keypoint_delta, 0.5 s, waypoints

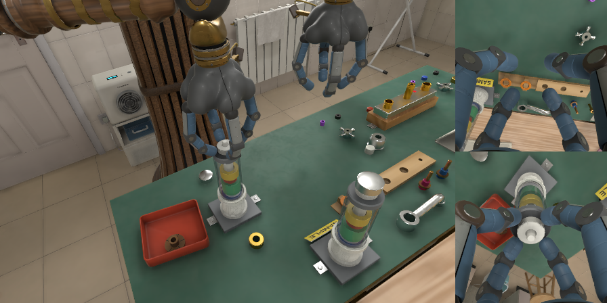R -41 369 434, 1 100 0, 39 -1 -92, 40, tips 0 -30 179, 30 0 179, 0 30 178, -30 0 179. L 204 345 605, 0 100 0, 9 0 100, 52, tips 0 36 179, 36 0 179, 0 -35 179, -36 0 179. Base. Camera 601, -7 67 74, 100 10 0

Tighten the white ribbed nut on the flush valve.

R500498499459500461538500542t500499500i501500500m500500500r500500500 L500499500i500500500m500500500r500500500 B500500500
